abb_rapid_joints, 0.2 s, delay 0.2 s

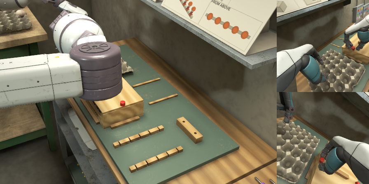R joints 119 23 -100 105 50 -81 93, 749 71 132, 1 0 -100, 100 -9 2, 24, tips 21 36 153, 30 82 155, 5 80 154. L joints 91 62 -59 99 86 -56 7, 782 295 174, -4 -22 -98, -89 46 -7, 24, tips 21 -27 153, 22 -89 155, 8 -55 92. Torso joints 421. Base. Camera 258 -919 801, 47 66 -58, 83 -56 2
T_ROB_R: MoveAbsJ [119.5,22.9,-99.7,104.6,50.1,-80.9,92.9], vmax, fine, tool0;
T_ROB_R: g_MoveTo 24.3;
T_ROB_R: Set_thumb [21.0,36.1,152.9];
T_ROB_R: Set_index [29.8,81.7,154.6];
T_ROB_R: Set_middle [5.1,79.8,154.3];
T_ROB_L: MoveAbsJ [91.2,61.8,-58.9,98.6,85.9,-56.5,7.3], vmax, fine, tool0;
T_ROB_L: g_MoveTo 24.2;
T_ROB_L: Set_thumb [21.2,-27.1,153.1];
T_ROB_L: Set_index [22.0,-89.0,155.1];
T_ROB_L: Set_middle [8.5,-54.5,92.3];
Set_torso [421.5];
Set_base [0.0,0.0,0.0];

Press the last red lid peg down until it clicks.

T_ROB_R: MoveAbsJ [121.3,23.5,-99.3,105.2,52.4,-81.1,92.4], vmax, fine, tool0;
T_ROB_R: g_MoveTo 24.0;
T_ROB_R: Set_thumb [21.4,35.2,152.9];
T_ROB_R: Set_index [29.8,79.7,154.6];
T_ROB_R: Set_middle [6.1,79.9,154.2];
T_ROB_L: MoveAbsJ [91.4,61.9,-58.8,98.7,85.9,-56.6,7.4], vmax, fine, tool0;
T_ROB_L: Set_thumb [21.3,-26.9,153.1];
T_ROB_L: Set_index [21.5,-88.8,155.0];
T_ROB_L: Set_middle [8.1,-54.4,92.3];
Set_torso [419.7];
Set_base [0.1,-0.1,0.0];
